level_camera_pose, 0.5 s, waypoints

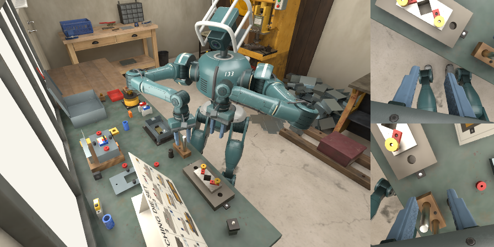R -29 623 680, 1 99 -11, -93 -3 -37, 44. L 123 580 681, -8 99 -11, -75 1 66, 38. Base. Camera 788, -2 61 79, 100 3 0
R493656420501599489407497463044 L531645420492599489425501566038 B500500500

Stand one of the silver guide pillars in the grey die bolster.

R456640448496597475400498509044 L497653439500600500429500570038
